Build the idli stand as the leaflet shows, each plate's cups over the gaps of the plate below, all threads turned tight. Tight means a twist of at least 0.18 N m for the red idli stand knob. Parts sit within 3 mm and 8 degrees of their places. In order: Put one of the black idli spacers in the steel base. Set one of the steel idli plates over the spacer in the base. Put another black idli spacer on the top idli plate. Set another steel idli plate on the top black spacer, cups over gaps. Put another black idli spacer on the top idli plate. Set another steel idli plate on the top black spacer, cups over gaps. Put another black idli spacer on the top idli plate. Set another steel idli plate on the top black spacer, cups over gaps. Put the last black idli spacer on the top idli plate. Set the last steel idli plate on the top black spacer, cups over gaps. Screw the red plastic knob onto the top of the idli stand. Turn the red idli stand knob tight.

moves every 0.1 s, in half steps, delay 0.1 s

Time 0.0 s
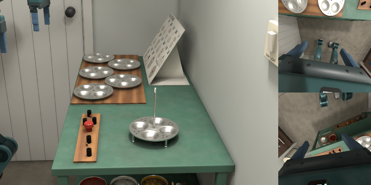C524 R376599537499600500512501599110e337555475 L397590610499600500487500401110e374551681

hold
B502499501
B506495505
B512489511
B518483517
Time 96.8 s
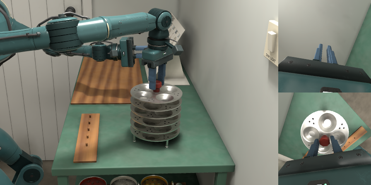C524 R511617520499600500458500409039e448564479 L512606584598493484506600498016e401618643

R500500500499382498500
R500498500499382498500
R500500500500382500500
R500502500500382500500
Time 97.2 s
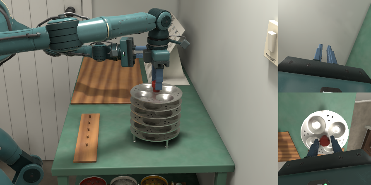C524 R511617520500600500549500413039e448564479 L512606584598493484506600498016e401618643

R500500500500382500500
R500500500499382498500
R500500500499382498500
R500500500500382500500
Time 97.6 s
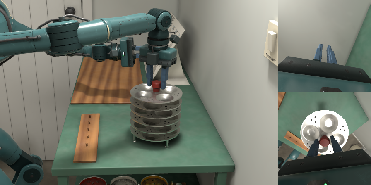C524 R511617520500600500598499479039e448565478 L512606584598493484506600498016e401618643

R500500500500382500500
R500500500500382500500
R500500500499382498500
R501500502499382498500
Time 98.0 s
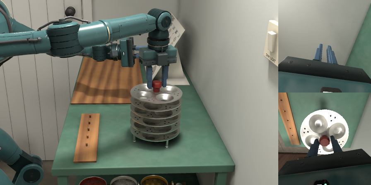C524 R511617520500600500586500550039e448566478 L512606584598493484506600498016e401618643

R500500500500380500500
R500500500500380500500e501498502
R500500500500382500500
R500500500499390498500
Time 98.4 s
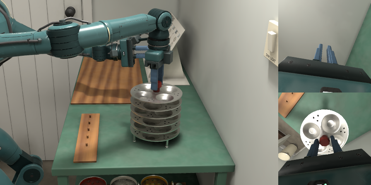C524 R511617520500600500510500600039e448566478 L512606584598493484506600498016e401618643

R500502500500428500500
R500500500500472500500
R500500500
hold
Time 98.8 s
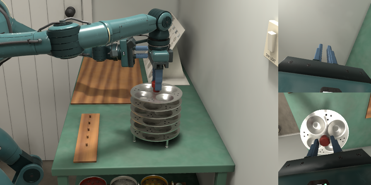C524 R511617520500600500488500599039e448567478 L512606584598494484506600498016e401618643

hold
R500500500500500500461
hold
hold
hold
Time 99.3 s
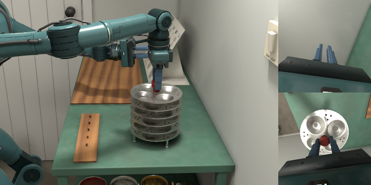C524 R511617520500600500488500599030e448567478 L512606584598494484506600498016e401618643

R500500500500526500500
R500500500500570500500
R500500500500604500500
R500500500500616500500
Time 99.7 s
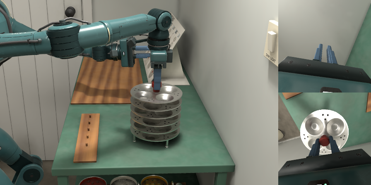C524 R511617520500600500519500598030e448567478 L512606584598493484506600498016e401618643

R500500500501618502500
R500500500501618502500
R500500500503618501500e500490500
R500500500503618501500
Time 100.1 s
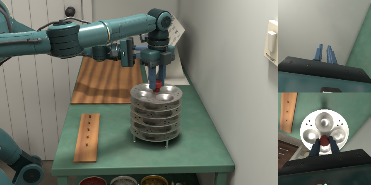C524 R511617520501600500591500542030e448566478 L512606584598493484506600498016e401618643

R501500502502620499500
R501500502502618499500
R501500502503618501500
R503500501503618501500
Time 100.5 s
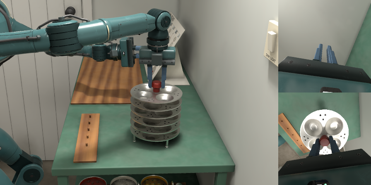C524 R510617520501600499595499470030e448565478 L512606584598493484506600498016e401618643

R502500499502618499500
R500500500500620500500
R500500500501620502500
R500500500503618501500
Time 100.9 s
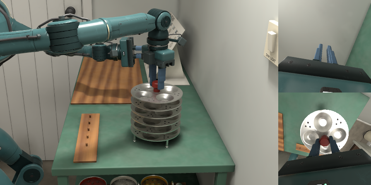C524 R511617520501600499530499405030e448564479 L512606584598493484506600498016e401618643

R499500498503618501500
R499500498503618501500e497490499
R500500500503618501500
R500502500503618501500
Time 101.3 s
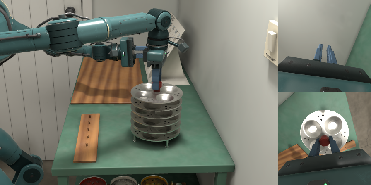C524 R511617520500600499449499414030e447563479 L512606584598493484506600498016e401618643

R500502500503618501500
R500502500503620501500
R500502500502618499500
R500502500502618499500
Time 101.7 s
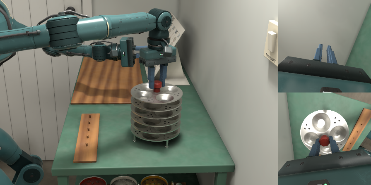C524 R511617520500600499402499482030e447562480 L512606584598493484506600498016e401618643

R500502500502618499500
R500502500502618499500
R500502500500592500500
R498502501500548500500
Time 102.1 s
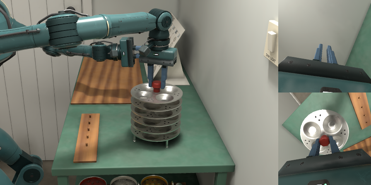C524 R511617520500600500414500552030e447561480 L512606584598494484506600498016e401618643

R498500501500514500510
R498500501500502500509
hold
hold
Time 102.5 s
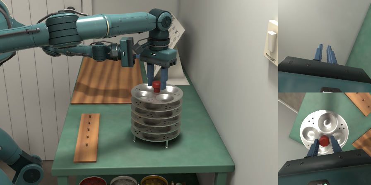C524 R511617520500600500422500562039e447561480 L512606584598493484506600498016e401618643

R500500500500474500500
R500500500500428500500e500500500
R500502500500394500500
R500500500500384500500
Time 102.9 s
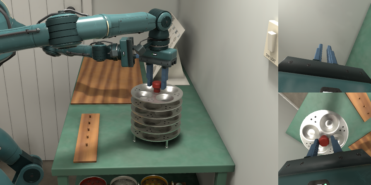C524 R511617520500600500406500534039e447561480 L512606584598493484506600498016e401618643

R499500498500382500500
R500500500499382498500
R500500500499382498500
R500500500499382498500
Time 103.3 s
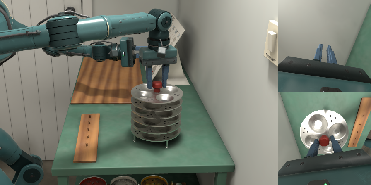C524 R510617520500600499412500452039e447563479 L512606584598494484506600498016e401618643

R501500497500382500500
R502500499500382500500
R500500500499382498500
R500500500499382498500e499498498
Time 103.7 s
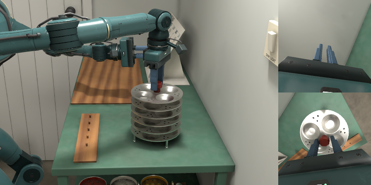C524 R511617520500600500478500403039e448564479 L512606584598494484506600498016e401618643

R500500500499382498500
R501500502500382500500
R500500500498382501500
R500500500499382498500
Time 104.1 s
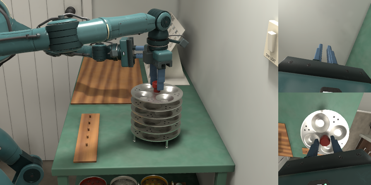C524 R511617520500600500566499425039e448564479 L512606584598493484506600498016e401618643

R500500500499380498500
R500500500500382500500
R500500500500382500500
R500500500500382500500
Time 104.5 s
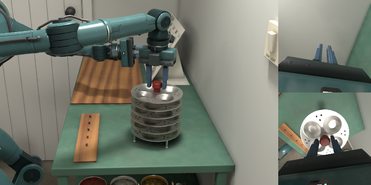C524 R511617520500600500599500489039e448566478 L512606584598493484506600498016e401618643

R500502500499380498500
R501500502499382498500
R500500500499382498500
R500500500498382501500
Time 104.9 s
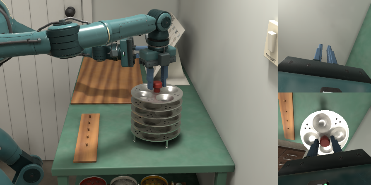C524 R511617520501600501566499575039e448567478 L512606584598493484506600498016e401618643

R500500500498382501500e500496504
R500500500500382500500
R499500498499406498500
R499502498500452500500
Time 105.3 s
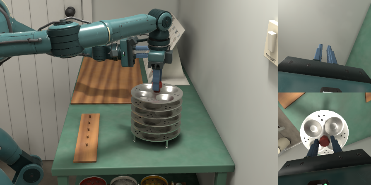C524 R511617520500600500500500600039e448567478 L512606584598493484506600498016e401618642

R500500500500486500500
hold
hold
R500500500
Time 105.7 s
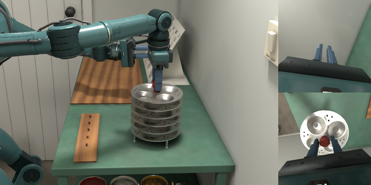C524 R511617520500600500487500599039e448567478 L512606584598494484506600498016e401618642

hold
R501498502500500500461
R503496501
R503496501
hold
R501498502500526500500
